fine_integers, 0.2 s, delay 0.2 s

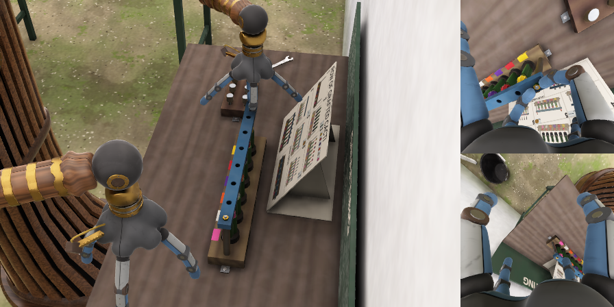R 558 -594 380, 0 0 -100, 0 100 0, 195, tips 0 -110 179, 109 0 179, 0 109 179, -109 0 179. L 673 147 187, 0 -11 -99, -22 97 -11, 18, tips 0 19 162, 146 0 158, 0 -19 162, -146 0 158. Base. Camera 858 -1196 1328, -13 69 -71, 99 17 -2
55754,-59406,38008,-7,-31402,-32,19540,0,-10957,17893,10936,3,17900,-1,10938,17899,-10937,2,17900,67299,14695,18652,3541,-31092,1684,1753,0,1862,16230,14570,-11,15751,49,-1851,16248,-14581,-31,15761,0,0,0

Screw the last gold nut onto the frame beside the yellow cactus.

55767,-59414,38004,-7,-31412,-15,19540,0,-10955,17894,10935,2,17900,-1,10935,17900,-10935,2,17900,67269,14698,18598,3480,-31099,1681,695,0,1339,16235,14320,-11,16051,49,-1189,16058,-14231,-31,16061,3,-1,-1
